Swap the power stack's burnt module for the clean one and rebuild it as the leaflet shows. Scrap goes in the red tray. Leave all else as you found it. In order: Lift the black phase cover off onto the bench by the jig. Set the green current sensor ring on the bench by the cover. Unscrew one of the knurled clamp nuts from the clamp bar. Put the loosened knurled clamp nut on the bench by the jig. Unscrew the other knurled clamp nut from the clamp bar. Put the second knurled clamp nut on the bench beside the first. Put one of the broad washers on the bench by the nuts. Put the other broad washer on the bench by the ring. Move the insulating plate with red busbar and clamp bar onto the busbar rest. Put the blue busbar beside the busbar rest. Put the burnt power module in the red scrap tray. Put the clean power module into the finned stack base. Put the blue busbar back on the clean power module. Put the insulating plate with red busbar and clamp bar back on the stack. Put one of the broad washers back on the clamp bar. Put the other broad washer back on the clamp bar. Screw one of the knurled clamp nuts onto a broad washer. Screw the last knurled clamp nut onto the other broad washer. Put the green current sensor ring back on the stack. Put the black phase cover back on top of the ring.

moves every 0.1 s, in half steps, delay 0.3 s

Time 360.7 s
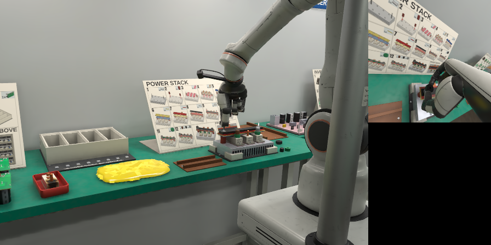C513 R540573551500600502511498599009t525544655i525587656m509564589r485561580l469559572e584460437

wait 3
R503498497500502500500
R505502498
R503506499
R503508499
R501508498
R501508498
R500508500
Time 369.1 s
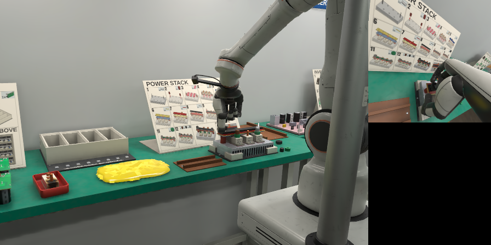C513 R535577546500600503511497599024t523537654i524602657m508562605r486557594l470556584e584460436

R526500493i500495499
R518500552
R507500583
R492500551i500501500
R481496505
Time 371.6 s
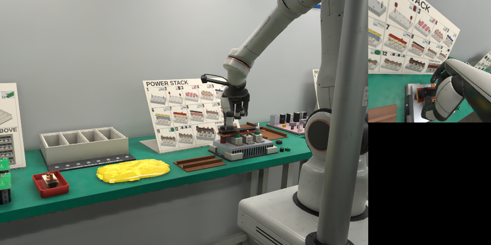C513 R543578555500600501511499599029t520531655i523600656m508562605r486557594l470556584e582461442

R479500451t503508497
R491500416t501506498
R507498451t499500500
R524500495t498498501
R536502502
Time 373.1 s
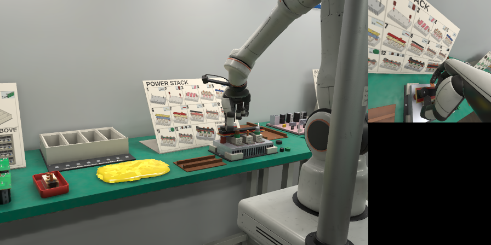C513 R544578556500600500511500599029t521531655i524599656m508562605r486557594l470556584e582461442

R478498523t506506498
R490498520t503508497
Rt500508497
Rt499507498
R503496499t498506498
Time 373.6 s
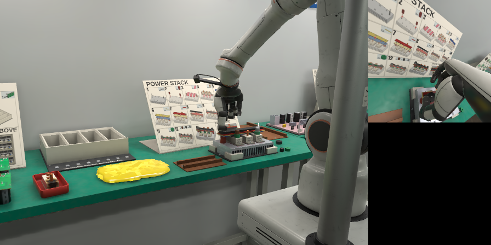C513 R537577557500600502511498599031t526529656i524600656m508562605r486557594l470556584e580461445

R499496480t497505498
R493498432t496504499
R496500410t495501500
R508498447t498497501
R522500494t500496501
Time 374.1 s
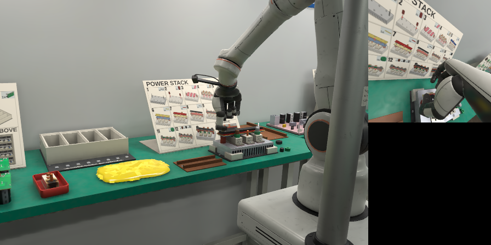C513 R536578557500600502512498599023t527536653i524600656m508562605r486557594l470556584e580461445

R535502503t501496501
R540500492i499497499
R535500477
R526500493i500495499
R518498551
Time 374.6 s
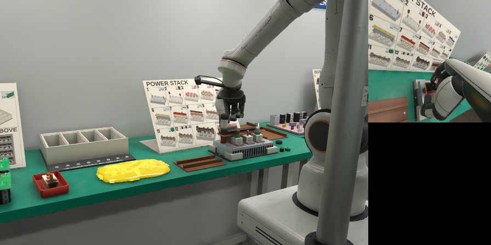C513 R538578547500600502511498599027t523534654i524602657m508562605r486557594l470556584e584460436

R508500581
R494500547i500501500
R479498504
R465494495
R462496504t503502500
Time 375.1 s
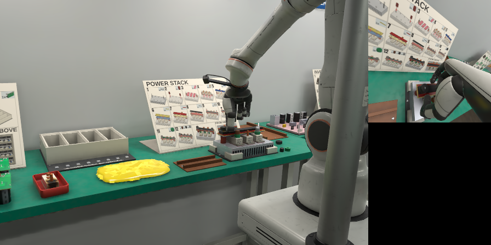C513 R544578554500600501511499599026t524533654i524599656m508562605r486557594l470556584e583460440

R465496518t504503500
R474498505t503504499
R484500450t502505499
R497500417t500503499
R513498451t499500500
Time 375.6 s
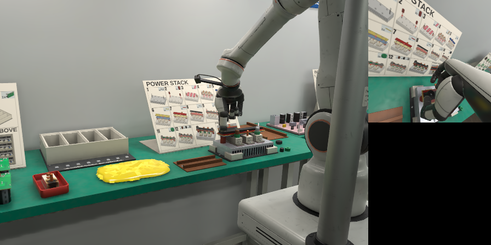C513 R537578556500600502511498599030t523530655i524600656m508562605r486557594l470556584e581461444

R526500493t499499500
R537502504
R538500492
R534500479i499497500
R526500493i500495499
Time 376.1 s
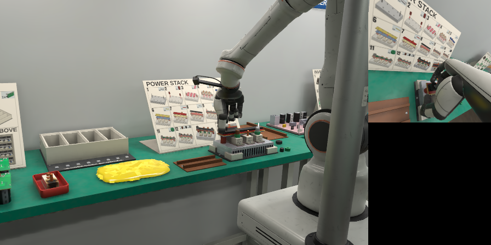C513 R537578546500600503511497599027t524534654i524602657m508562605r486557594l470556584e584460437

R521500549i500494499
R511500580i500496499
R493500549i500501500
R476496505
R465494495
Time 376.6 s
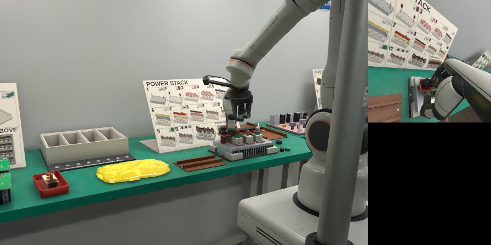C513 R544578549500600502511498599026t524533654i524599656m508562605r486557594l470556584e585460436

R462496504
R463496517t505503500
R472498506
R480498453t504505499
R496500421t501503499
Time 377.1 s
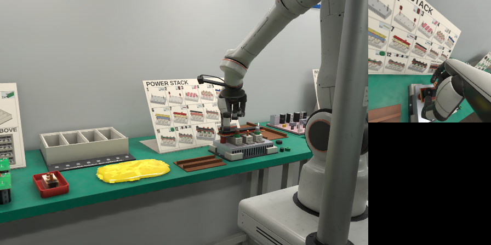C513 R539578554500600501511499599029t520530655i523600656m508562605r486557594l470556584e582461442

R513498451t499500500
R526500493
R536502502t499499500
R538500492t499499500i499497499
R535500478i499496499
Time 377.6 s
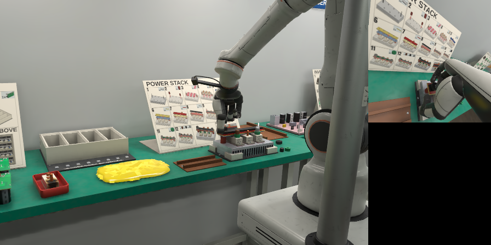C513 R535577546500600503511497599027t525534655i524602657m508562605r486557594l470556584e584460437

R522502483i500493499
R494500521
R481502542i501491498
R484500530
R496498509i500501500
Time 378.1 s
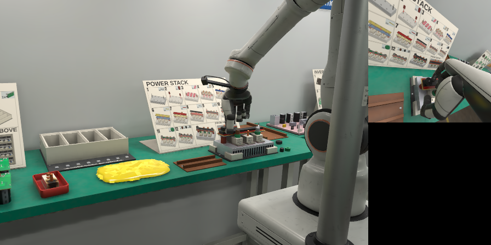C513 R543578545500600502511498599029t523533655i523605657m508562605r486557594l470556584e586460433

hold
Ri500503501
Rt501506500i501496501
Rt501507500i500495500
Ri500495500
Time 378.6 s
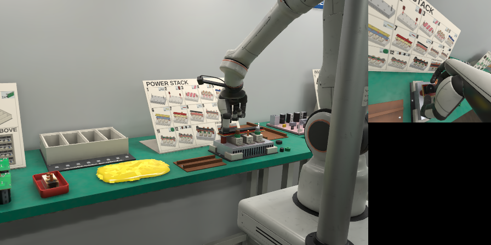C513 R540578550500600501511499599026t523533655i524599656m508562605r486557594l470556584e583460439

Ri500495500
Rt500501500i501495500
Rt500501500i501494500
Rt500502500i500494500
Rt500503500i500494500
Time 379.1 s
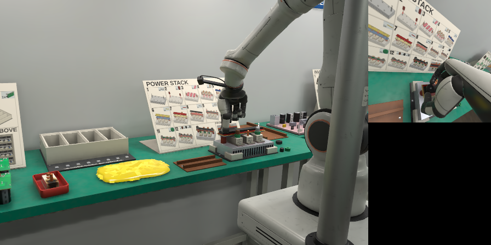C513 R540578550500600502511498599017t524540655i524594657m509562605r486557594l470556584e583460439

Rt500504500i500500499
R501500498t500501500
Rt500502499i501494498m500500499r500500499l500500499
Rt501505497i502490496m500500495r500500496l500500496
Rt501509496i502487495
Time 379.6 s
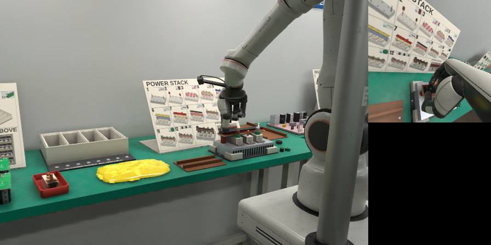C513 R540578550500600502511498599012t524543655i525590657m509562605r486557594l470556584e583460439

Rm500500495r500500496l501501496
Rt501509497m500500496r500500496l501501496
Rm500500496r500500496
Rm500500496r500501496l500501497
Rm500500496r500501496l500501497
Rm500500496r500501496l500501497
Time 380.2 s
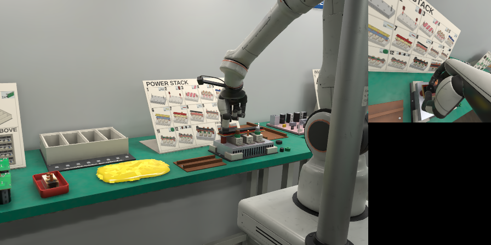C513 R540578551500600502511498599009t525544654i525587656m509562598r486557588l470557579e583460439

R501498498500506500500m500500496r499501496l500501497
R501498498500520500500
R501498498502532501500m500502498r499502498l500501498
R502498496503538499500
R502498496501536498500
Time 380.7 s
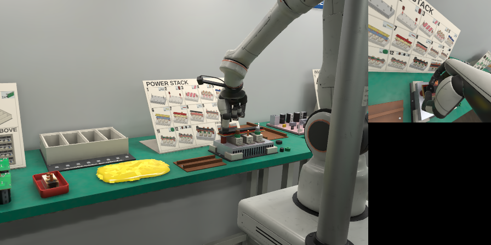C513 R540578551500600502513498599009t524544654i525587657m509562591r486558582l469558574e583460439

R502498496498536499500r500502499
R503498497500538500500
R502498496501538498500
R502498496501538498500
R502498496500538500500t503507497i501491496m500500499
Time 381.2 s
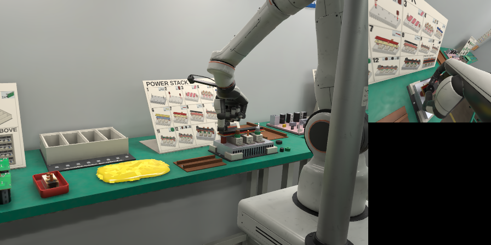C513 R540578551500600502544498590010t523545654i525587657m509564589r486560580l469559572e579461444

R502498496498538499500t504509497i501490496
R500498496498536499500
R499498497500530500500t504509496i502490496
R499498497500516500500
hold
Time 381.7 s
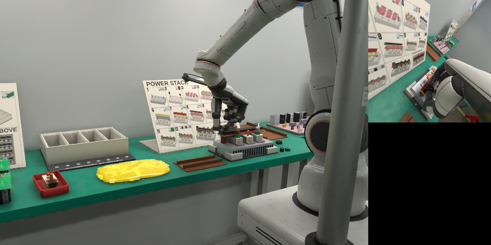C513 R540578550501600502573498569009t522544654i525586656m509564589r486561579l469559572e572463451

hold
Rt503505498i501494498
R501496498t500501500i500499500
Rt500499500i500501500
Rt500498500i500501500
Ri500502499
